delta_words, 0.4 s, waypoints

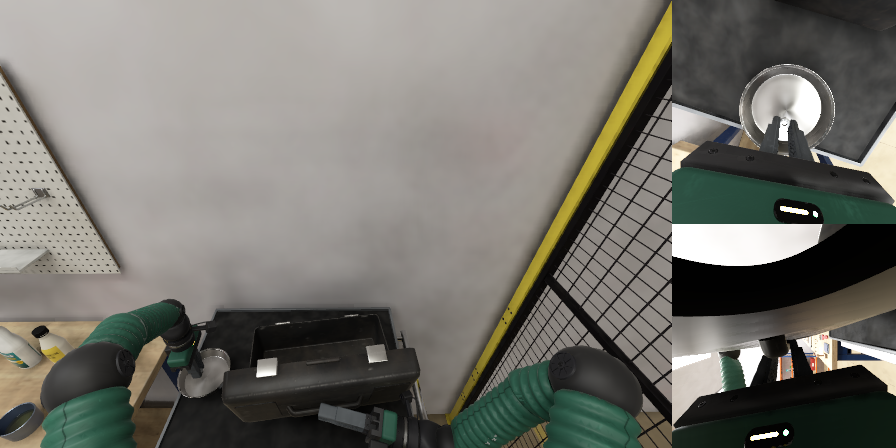R -24 659 256, -97 -7 21, -3 98 20, 22. L -417 823 433, 0 100 -1, 13 -1 -99, 15. Base. Camera 874, 0 56 83, 100 0 0

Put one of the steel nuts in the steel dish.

R left 1 tipnear 1 close 22 L down 22 away 1 tipaway 0 open 19 B500500500
